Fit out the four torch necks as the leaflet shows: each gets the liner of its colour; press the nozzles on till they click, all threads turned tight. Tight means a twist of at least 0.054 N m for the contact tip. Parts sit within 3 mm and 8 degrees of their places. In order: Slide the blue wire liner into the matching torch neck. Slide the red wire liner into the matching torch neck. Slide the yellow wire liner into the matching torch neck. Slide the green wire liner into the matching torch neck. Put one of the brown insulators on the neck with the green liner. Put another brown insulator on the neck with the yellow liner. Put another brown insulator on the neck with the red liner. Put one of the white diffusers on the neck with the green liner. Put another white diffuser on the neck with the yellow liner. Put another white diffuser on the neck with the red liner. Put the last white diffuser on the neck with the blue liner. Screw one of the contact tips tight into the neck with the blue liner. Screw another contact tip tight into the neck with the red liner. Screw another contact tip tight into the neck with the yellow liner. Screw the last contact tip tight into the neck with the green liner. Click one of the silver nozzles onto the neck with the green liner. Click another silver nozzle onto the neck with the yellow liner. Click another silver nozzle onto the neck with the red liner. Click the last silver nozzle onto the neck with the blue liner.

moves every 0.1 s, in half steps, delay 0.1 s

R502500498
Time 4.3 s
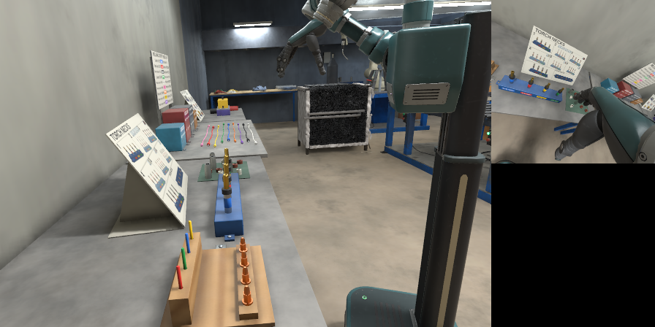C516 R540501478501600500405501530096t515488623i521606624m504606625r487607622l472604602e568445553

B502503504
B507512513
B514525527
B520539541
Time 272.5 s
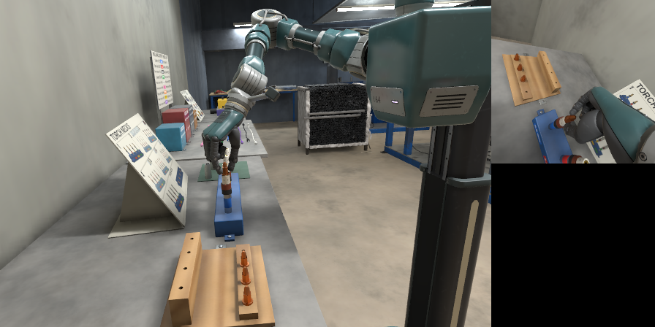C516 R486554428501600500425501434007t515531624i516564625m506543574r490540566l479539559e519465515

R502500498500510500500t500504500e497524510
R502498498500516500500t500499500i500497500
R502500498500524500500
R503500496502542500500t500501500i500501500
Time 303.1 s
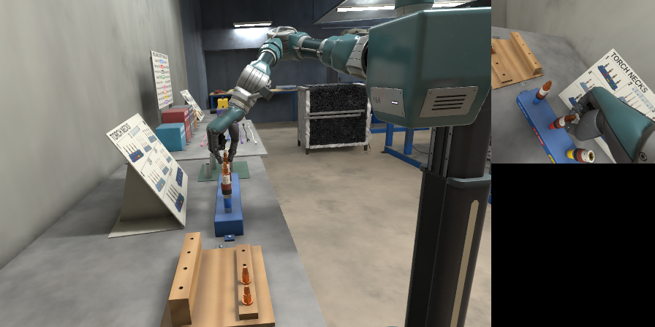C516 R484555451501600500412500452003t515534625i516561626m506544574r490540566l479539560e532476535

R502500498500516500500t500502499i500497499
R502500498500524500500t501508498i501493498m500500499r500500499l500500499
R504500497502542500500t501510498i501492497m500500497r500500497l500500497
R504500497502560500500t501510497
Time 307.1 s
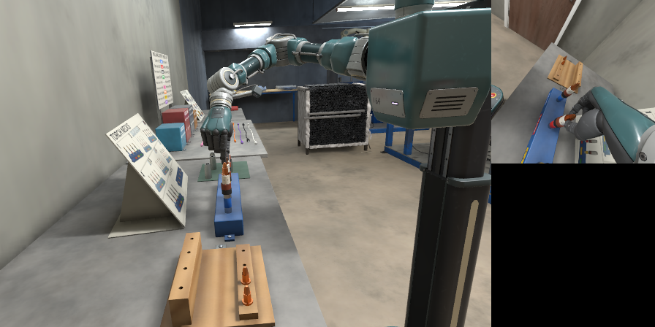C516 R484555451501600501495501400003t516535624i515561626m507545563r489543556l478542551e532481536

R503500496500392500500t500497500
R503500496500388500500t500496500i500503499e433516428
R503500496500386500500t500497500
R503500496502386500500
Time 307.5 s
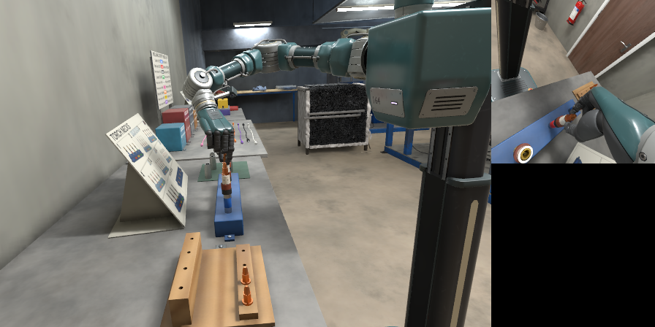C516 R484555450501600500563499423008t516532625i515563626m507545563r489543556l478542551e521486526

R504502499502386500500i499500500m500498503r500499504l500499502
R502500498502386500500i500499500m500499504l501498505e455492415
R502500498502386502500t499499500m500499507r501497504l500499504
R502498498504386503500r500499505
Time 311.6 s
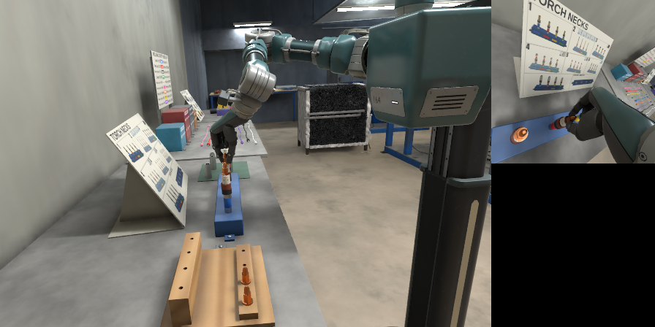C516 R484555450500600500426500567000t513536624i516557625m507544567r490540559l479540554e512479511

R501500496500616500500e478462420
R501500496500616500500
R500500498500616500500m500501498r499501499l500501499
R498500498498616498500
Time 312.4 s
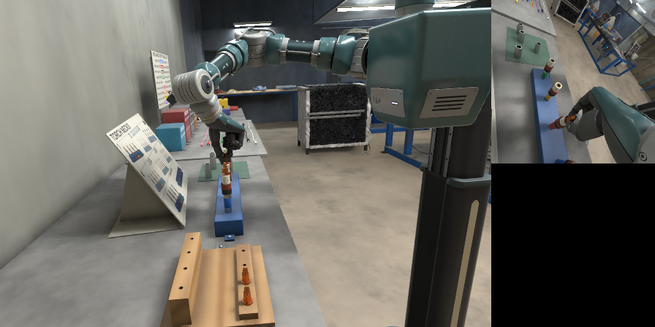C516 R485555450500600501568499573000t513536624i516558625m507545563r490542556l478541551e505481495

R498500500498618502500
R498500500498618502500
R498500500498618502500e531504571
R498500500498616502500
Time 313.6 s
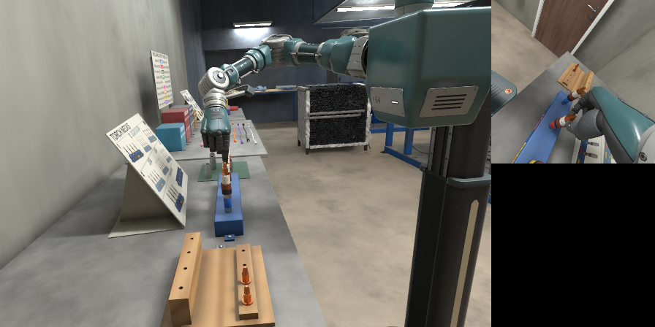C516 R484555450502600501503501400000t515537624i516558625m507545563r490543556l478541551e529481533

R502498500498546502500
hold
hold
R502498498500486502500t503512496i502488496
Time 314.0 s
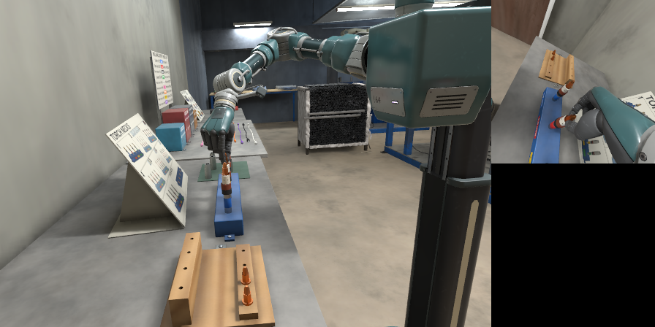C516 R484555450502600500469501405000t516536624i516558625m507545563r490543556l478541551e533476536

R502498498500470502500t501505498i500494498
R500500498502444502500t499500500i500500499
R500500498502422500500t499499500i500501500
R500500498502402500500t499498500i500501500
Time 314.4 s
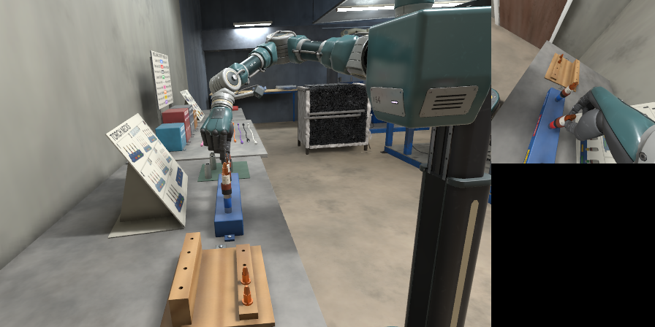C516 R484555451501600500488500401002t516536624i516560625m507545563r490543556l478541551e531480535

R501500496500392500500t500498500i500501500e439522441
R503500496500386500500t500497500i500501500
R504500497500386500500i500501499
R504498499502386500500
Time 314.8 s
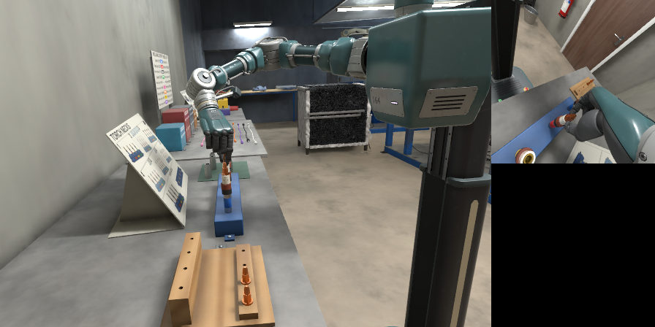C516 R484555450500600500556500417005t516533624i515563626m507545563r490543556l478541551e520484525

R502500498502386500500
R503500496502386500500t500499500i500500501m500499505r500498503l500500503e453498415
R503500496502386500500m500499504r500497504l500499503
R502498498504386503500t500499500i500499500m500499508r500500505l501498506
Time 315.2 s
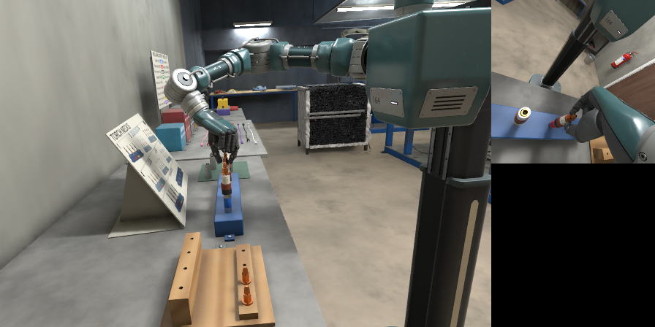C516 R484555450501600499598499481007t515532624i515564625m507544564r490542557l478541552e510486509

R502500500504386503500r500499503e480480439
R502500500502384502500m500501504r500500502l500500503e487458444
R502498498502384502500m500500502r500500502l500500502
R502498498502386502500m499500502r500500502
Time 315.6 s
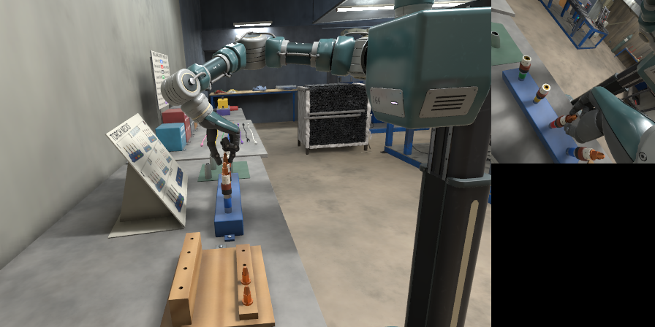C516 R484555450501600499583500556007t515531624i515563625m507543571r490541562l479540557e506481497

R504500501502386500500r500500502e502476488
R502500500502386500500r500500502
R502498498502386502500m500500501r500500502l500500501
R504498499502388502500
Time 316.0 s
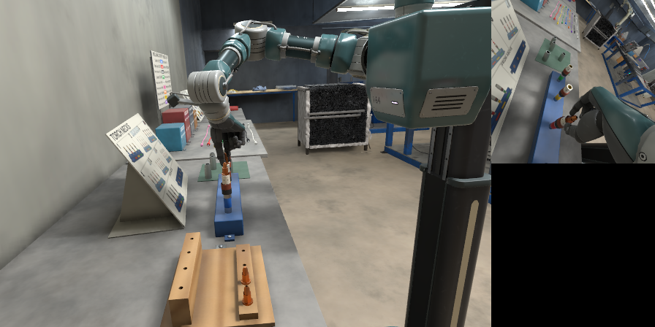C516 R484555450501600500518500598007t515531624i515563625m506543573r490541564l478539559e506475494

R504498499500388500500
R504500499500386500500
R502500500500386500500
R502498500500386500500
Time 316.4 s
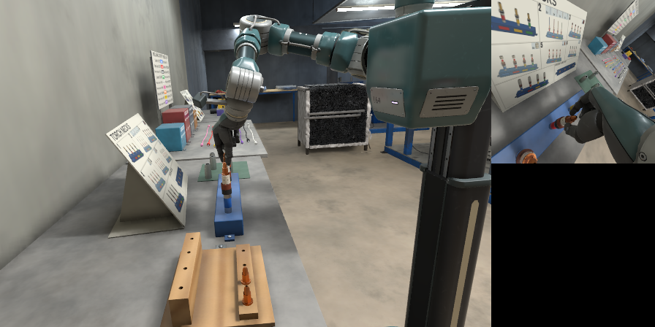C516 R484555450501600500444501583007t515531624i515563625m506543574r490541566l478539560e510471502

R502498498500388500500
R504498499500388502500e564522608
R502498498498388502500e574542611
R502500500498390500500
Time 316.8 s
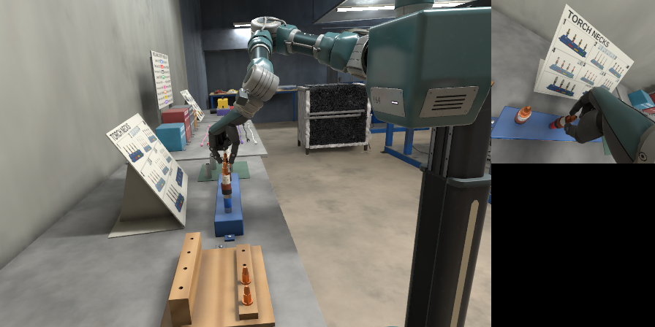C516 R485555450501600501402501519007t515531624i515563625m506543574r490541566l478539560e520471520

R500498500498396502500
R498496500497428504500
R498498498498468502500
hold
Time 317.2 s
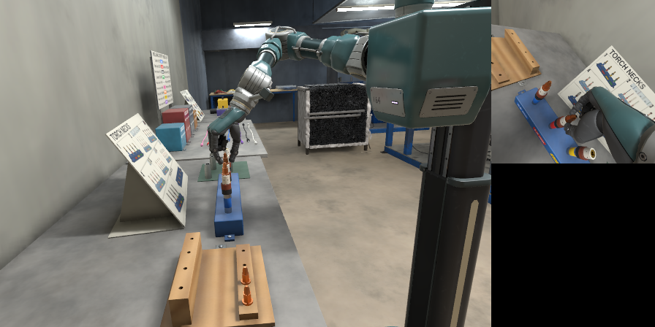C516 R485555450500600501412500453007t515531624i515563625m506543574r490541566l478539560e532476535

hold
hold
R502498500500502500500t500504500i500496500
R502498498500504500500t500505500e501512504
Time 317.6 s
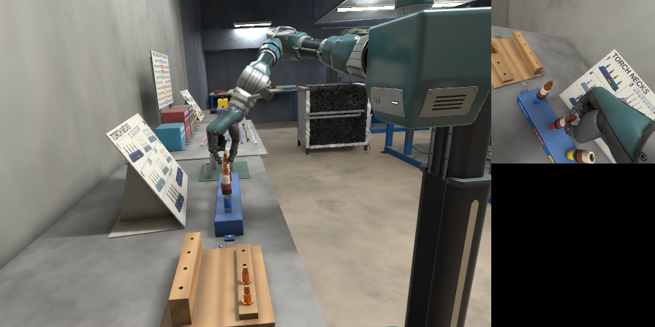C516 R484555450500600500413500450007t515531624i515563625m506543574r490541566l478539560e532476535

R502500498500508500500i500496500e501520506
R502500498500510500500t499500500i501495500e499520504
R502500498500516500500t500505499i501496499
R502500498500524500500t501516495i502486495m500500498r500500498l501500498
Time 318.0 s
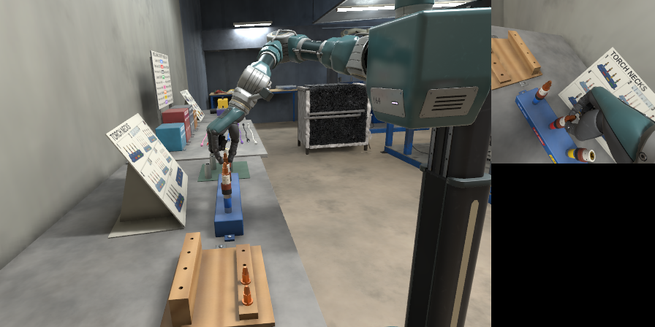C516 R484555450501600500411500454003t515534625i516559626m506543574r490541566l478539560e532478536

R504500499500542500500t503526489i504477489m500500497r500500497
R504500499500562500500t504528488i505475488m500500497r500500497l501500497
R503500496500584498500i505474487m500500497r500500497
R503500496500602498500m500500497r500500497l501500498e430492420
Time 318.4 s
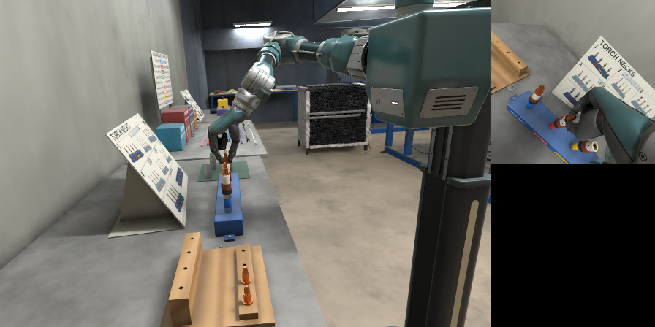C516 R485555450501600500402500480000t514537624i516558625m506543571r490541563l479539557e528479532

R503500496502612500500m500500497r500500497l500500498
R503500496502614500500t505528488m500500497r500500497l500500498e433490398
R503500496502614498500
R503500496500614498500t507528488i504475488m500500497r500501497l500501498e455502413
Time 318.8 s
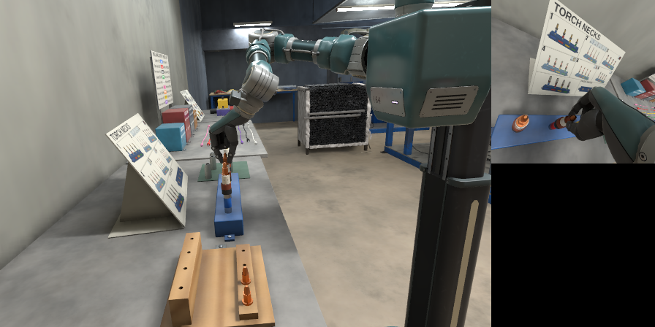C516 R484555450500600499414500551000t513536624i517557625m506544568r490541560l479540555e514478515

R503502496500614498500e467484419
R502502498500614498500t508527488i504475488m500500497l500501498e476470422
R501500496500614498500e484478437
R500500498500614500500t509528488m500501498r499501499l500501499
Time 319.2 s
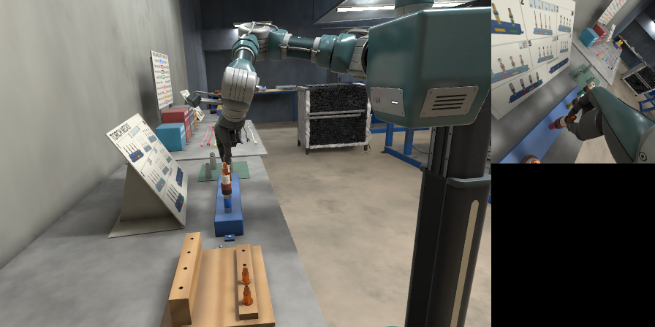C516 R485555450500600500474500597000t512537624i517557625m506544564r490541557l478541552e507475499

R500500498500614500500
R500500498498614500500
R498500498498614500500e497524508
R498500498498612500500t510528487r500501499
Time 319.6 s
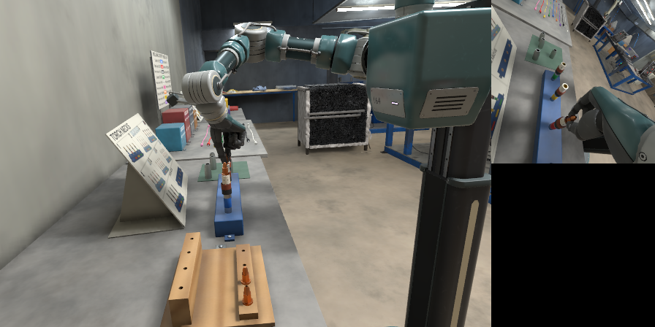C516 R485555450500600501550499587000t512537624i517557625m506545563r490542556l478542551e505478494

R498500498498600500500
R498500498498582502500
R498500498498562502500
R498500498498546502500
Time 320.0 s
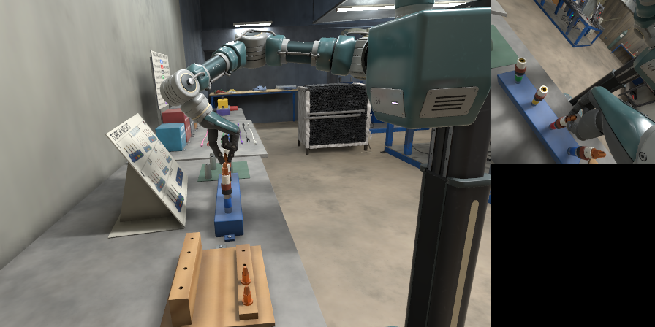C516 R485555450501600501593499536000t512537624i517557625m506545563r490543556l478542551e506481498

R498500498498528502500t513527487
hold
hold
Rt511521492i503481492
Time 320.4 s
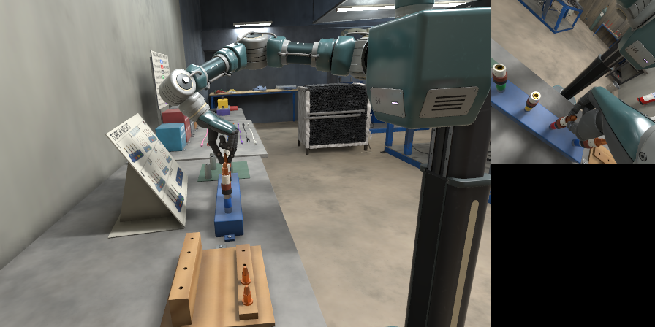C516 R485555450501600501599499516000t511537624i517557625m506545563r490543556l478542551e507482501

R498498498t504507498i501493498
R498496500t499499500i498500500
R498494502t498499500i496501500
R500486498t499498500i498501499
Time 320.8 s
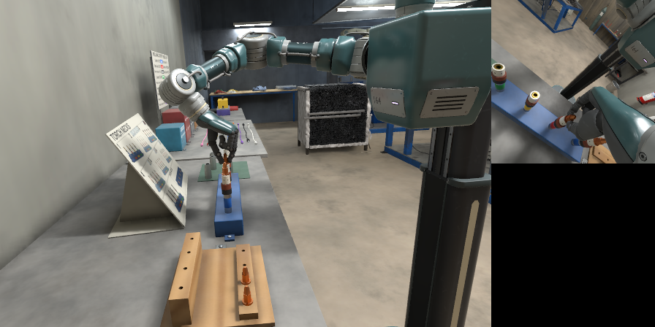C516 R484555450501600501599499516000t512537624i519559626m506545563r490543556l478542551e507482501

R503474496t500497500i499501499
R505460493498496500500t501493500i499504499m500500502r500499501l500499501e504474499
R506454485500490500500t503494500i499505499r500499502l500500503e502470488
R509462461500474500500i499504500m500499507r500500505l500499504
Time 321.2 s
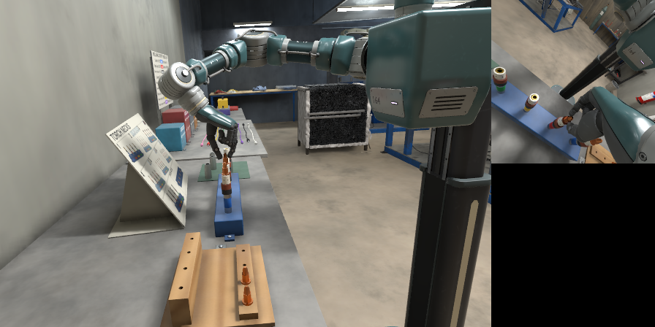C516 R484551450501600500599499516006t511533624i516562625m506545563r490543556l478541551e508480502

R513474433502456500500i499501501m500499504r500499504
R516488411502436500500t501499501m500499507r500498506l501498504
R519494404502424500500t501499501m500500505r500499505e483474387
R520500408500416500500m500500505r500500504l501499503e491472388
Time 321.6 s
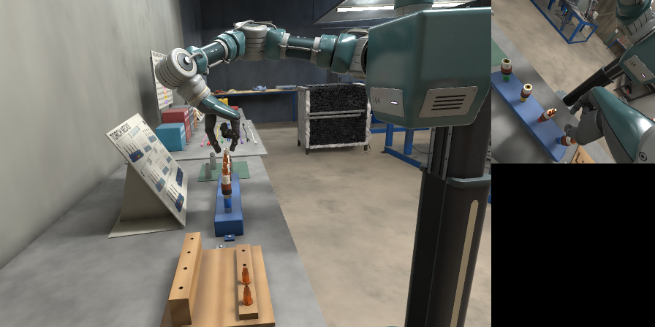C516 R486545439500600501590499543011t514529624i515566626m506543569r490541561l478540556e505476490

R518500414500414502500t501500500r500500502e498478397
R517506420500414500500
R514510423502416502500r500500501l500500501
R516518427502416502500
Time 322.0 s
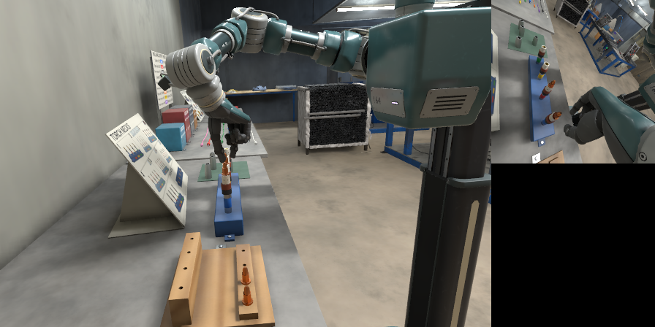C516 R489545421500600500552499586011t515528625i515565626m506543574r490540565l479539559e504472469

R516520429502414500500
R515524431500414500500e498534453
R515526431500414500500e490568468
R513532435500416500500e488586482
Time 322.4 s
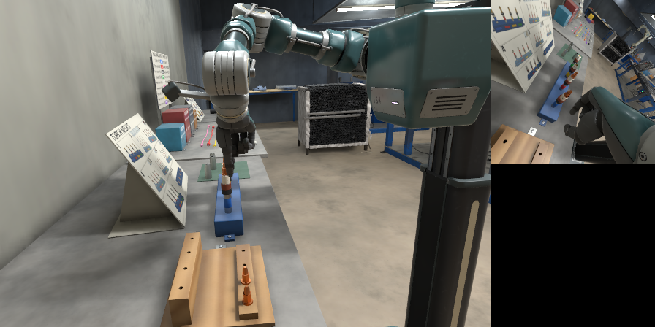C516 R492549407500600501495499600011t515528625i515565626m506543574r490540566l478539560e505474456

R513534435500416502500e492586485
R513536437500416502500e495578491
R515538435500414502500e497566492
R513546435500414500500
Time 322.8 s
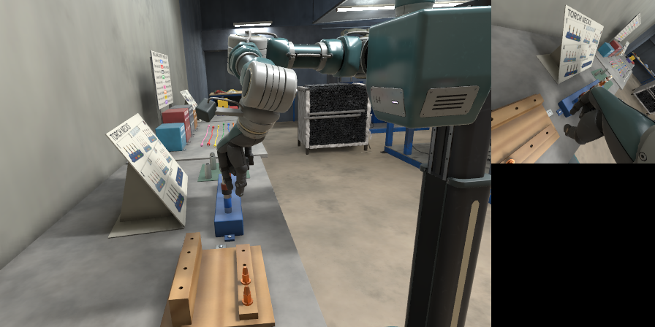C516 R494555394500600501440499580011t515528625i515565626m506543574r490540566l478539560e503490452

R513550433500414500500
R512552429500416502500
R514558425498418502500e511628510
R513558431498430500500e518666519
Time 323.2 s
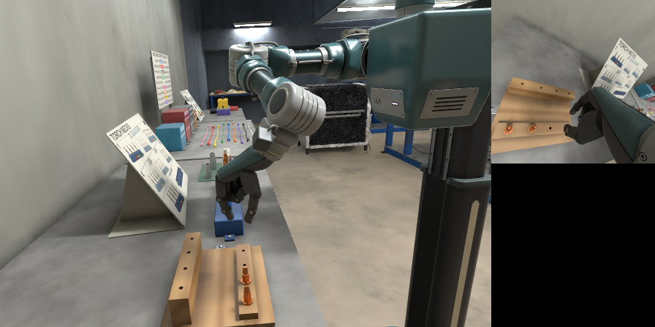C516 R496565380500600501406499533011t515528625i515565626m506543574r490540566l478539560e504495449

R507560448500448500500e522638519
R505544466498466502500e517568506
R504530484498484502500e511540508
R500518498e505522509
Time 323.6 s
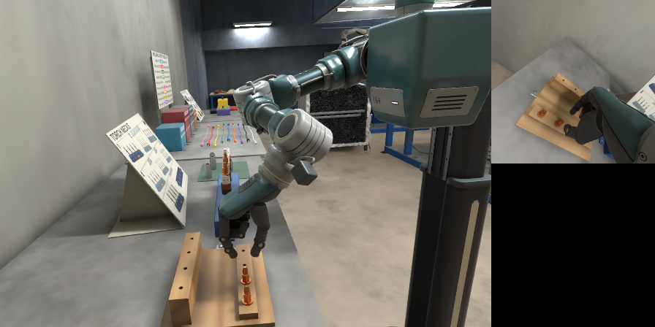C516 R498575369500600501400500494011t515528625i515565626m506543574r490540566l478539560e507519451

hold
R500504502
R502500502500500500500
hold
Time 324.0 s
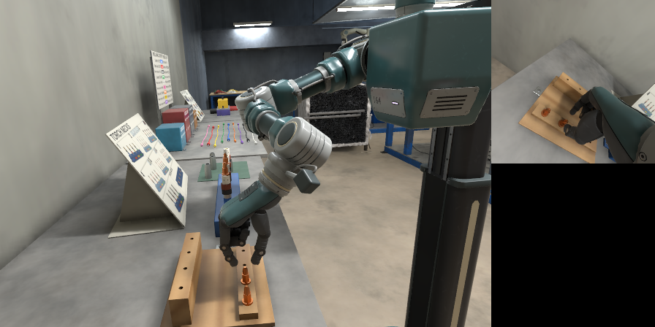C516 R498578368499600500400499492011t515528625i515565626m506543574r490540566l478539560e508522452

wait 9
R500512502
R500524502
R502534502
R502534500e512532504
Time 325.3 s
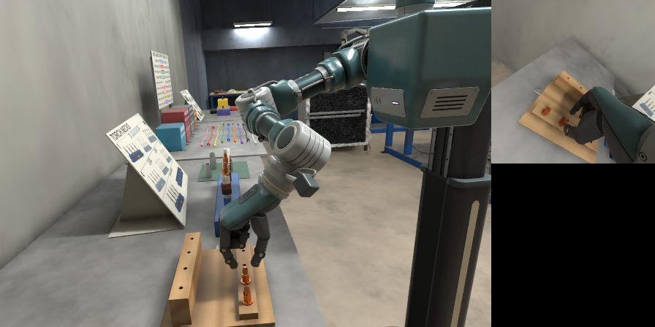C516 R498580369500600500400500492011t515528625i515565626m506543574r490540566l478539560e508523452

R502530500e516538504
R502520500e513534506
R502510500
hold
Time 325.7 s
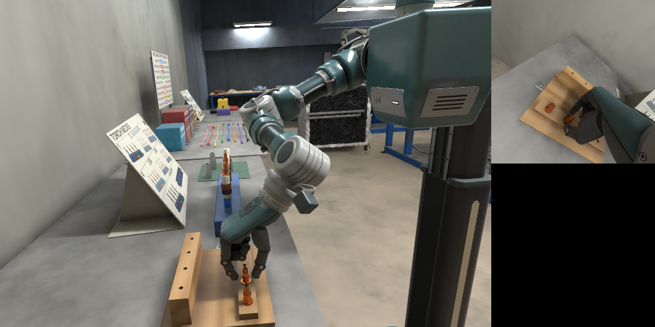C516 R498586369500600500400500492011t515528625i515565626m506543574r490540566l478539560e510529453

hold
hold
Rt500505500i500494500
hold
Rt500505500i501493500
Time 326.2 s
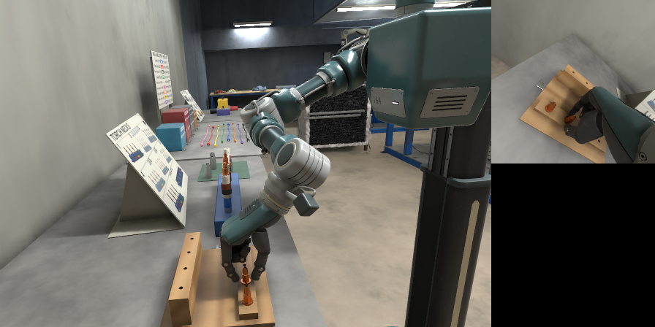C516 R498587369499600500400500492007t515531625i515562626m506543574r490540566l478539560e511530453

Rt500505500i501493500
Rt500505500i501493500
Rt500503499i500496498
R502500500500500498500t500507497i501492496m500500498r500500498l501501498
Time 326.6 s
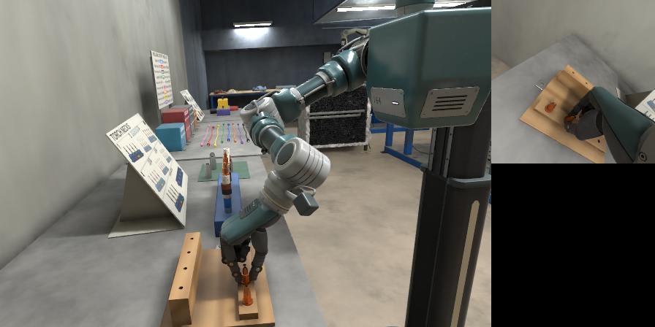C516 R498586369499600500400499492002t515534625i516558627m506543574r490540566l478539560e511529453

Rt501508497m500500497r500500497
R502492500t501510497i501491497m500500497r500500497l501500497
R502480500t501509498m500500497r500500497l500500498
R501462510m500500497r500500497l500500498
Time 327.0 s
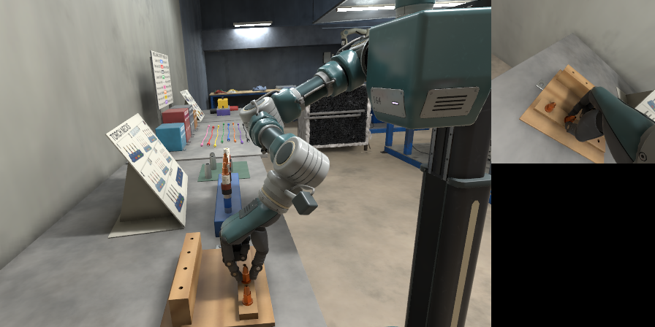C516 R498586369500600500400500492001t515534624i516557626m506543571r490540563l479539557e510529453

R498446530m500500497r500500497l500500498e478460529
R495432556500498500500e468442554
R490422575500496500500m500500497r500501497l501501498
R489418585500494500500
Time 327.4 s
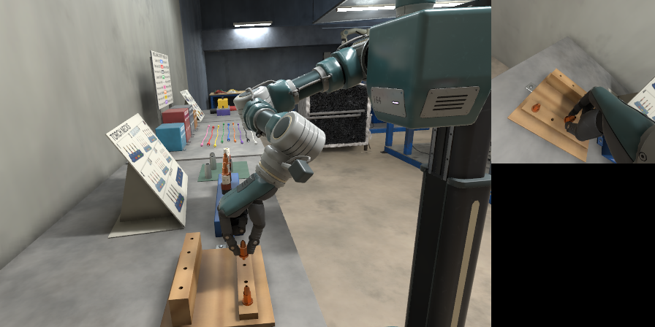C516 R497575376500600500400500492001t515534625i516557626m507544568r490540560l479540555e507522458

R490416589500494500500
R490416589500494500500m500501498r500501499l500501499
R490418591502494500500
R488420591502492500500
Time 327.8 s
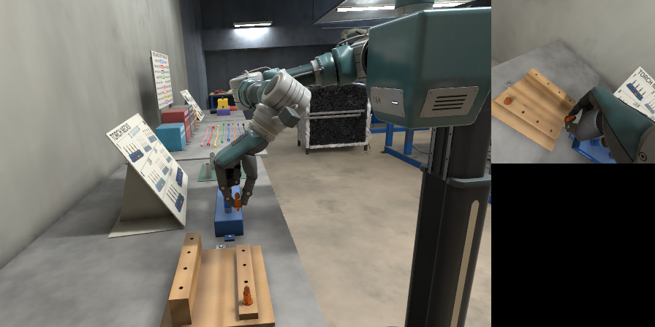C516 R494558394500600499401500487001t515534625i516557626m507544565r490542558l479541553e503512477

R487424593502492498500
R487428595500492498500e525464610
R489432599500492500500e537470614
R488440603500492500500
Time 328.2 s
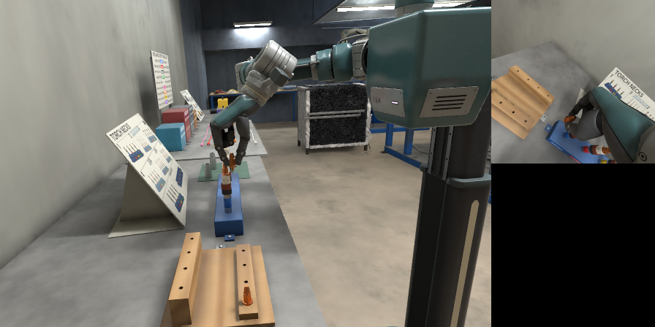C516 R491543413500600499402500482002t515534625i516557626m507545565r490542558l479541553e505502498

R486450607502492500500
R485470611502494500500e571498617
R485490615500494500500
R484510617500494498500
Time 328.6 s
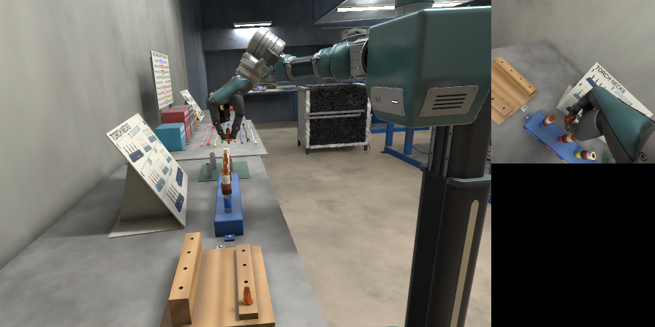C516 R488535436500600500403499477002t515534625i516557626m507545565r490542558l479541553e516498521

R484520617500494500500
R485532613500494500500
R487540609500494500500
R487546595
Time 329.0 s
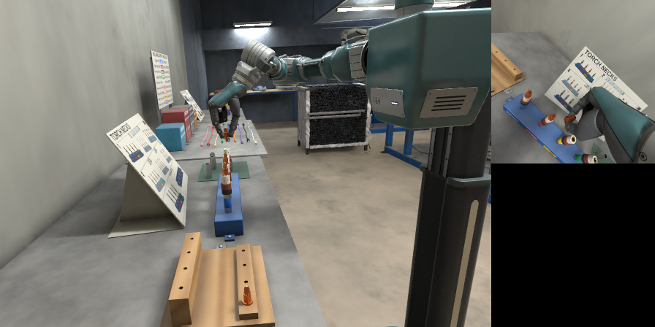C516 R485540459500600499404500473002t515534625i516557626m507545565r490542558l479541553e537500541

R490546575502498502500
R494540548502498502500
R497528522
R501518504
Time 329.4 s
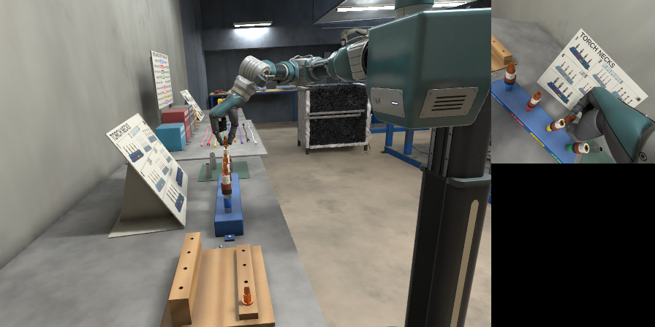C516 R483548473500600500404500471002t515534625i516557626m507545565r490542558l479541553e552500549

R502508498500500500500
hold
R502500498
hold
hold
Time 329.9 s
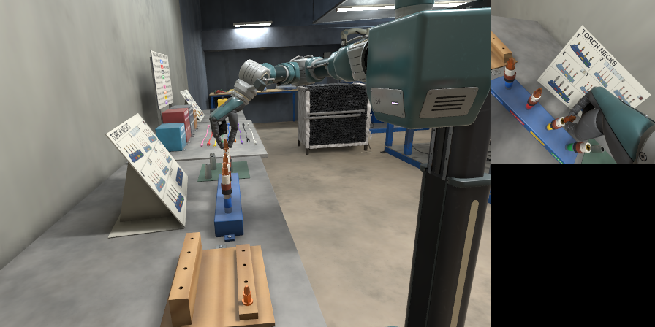C516 R483550474500600500404500471002t515534625i516557626m507545565r490542558l479541553e553501550

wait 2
R503498496
R503496494
hold
R503498496
Rt502509498
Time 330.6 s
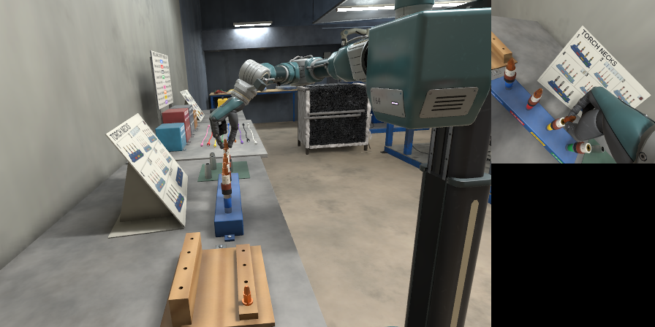C516 R483550473500600500404500471002t515534625i516557626m507545565r490542558l479541553e552501550

hold
hold
hold
hold
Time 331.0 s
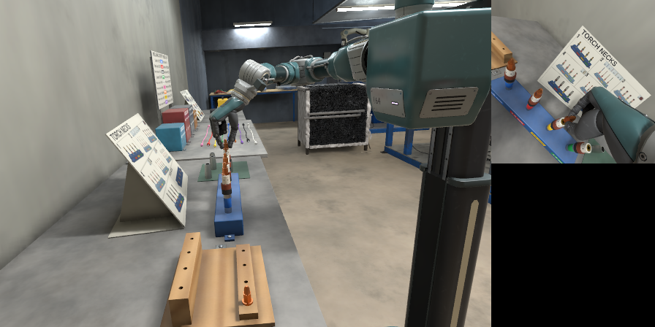C516 R483550473500600500404500471002t515534625i516557626m507545565r490542558l479541553e552501550

hold
R500500498
R500504498500500498500
R500508498
R500510498
R502510498
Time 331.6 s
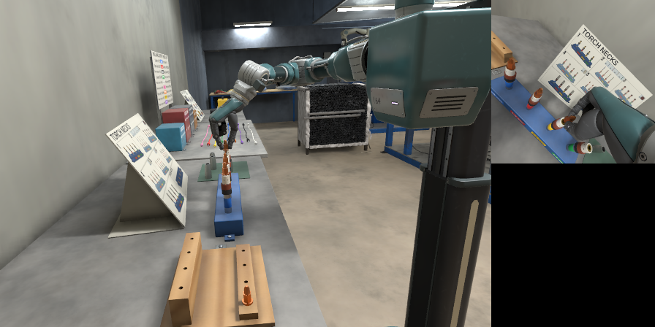C516 R483551473501600500404501471001t515534625i516557626m507545565r490542558l479541553e552501549

R502512498
R502512498
R502512498
hold
